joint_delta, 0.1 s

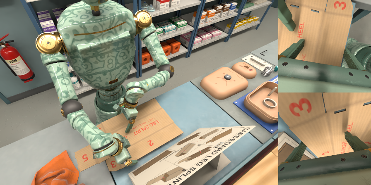R joints 55 6 -19 69 93 -132 -17, 580 -105 25, -5 42 -91, -100 -1 5, 110. L joints 56 12 -64 102 84 -102 15, 429 -67 20, 5 -42 -91, -100 -1 -6, 110. Torso joints 281. Base. Camera 835 -177 722, -58 31 -75, 48 88 -2

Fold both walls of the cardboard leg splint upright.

R506509485518559456558500 L523496506494503488510500 B500500500
